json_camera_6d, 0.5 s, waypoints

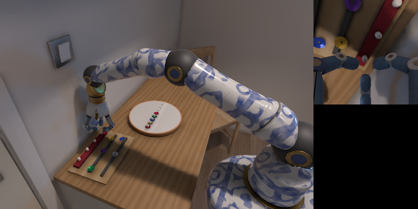R -238 102 836, -9 80 59, -92 -30 26, 26, tips 0 -21 132, 18 11 132, -18 10 132. Base. Camera 626, 3 -82 -58
{"arm": {"position": [-0.238, 0.102, 0.836], "rotation": [-0.387, 0.523, -0.759, -0.918, -0.296, 0.264], "gripper": 0.026, "thumb": [0.000, -0.021, 0.132], "index": [0.018, 0.011, 0.132], "middle": [-0.018, 0.010, 0.132]}, "base": [0.000, 0.000, 0.000]}

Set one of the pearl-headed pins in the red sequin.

{"arm": {"position": [-0.239, 0.115, 0.845], "rotation": [-0.387, 0.523, -0.759, -0.918, -0.299, 0.262], "gripper": 0.019, "thumb": [0.000, -0.017, 0.131], "index": [0.014, 0.008, 0.130], "middle": [-0.014, 0.008, 0.130]}, "base": [0.000, 0.000, 0.000]}
